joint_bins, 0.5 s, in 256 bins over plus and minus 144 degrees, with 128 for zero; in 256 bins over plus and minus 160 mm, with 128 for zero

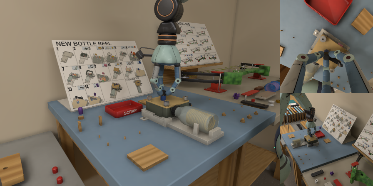R joints -26 23 117 -1 34 113, 391 200 93, 2 4 -100, 7 -100 -4, 14, tips 0 -16 146, 13 8 146, -12 7 146. Torso joints 319. Base. Camera -22 610 243, 77 -58 -26, -60 -80 -1

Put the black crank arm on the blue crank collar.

128 128 128 128 128 128 33 128 120 131 138 135 132 118 133 132 128 128 128 128
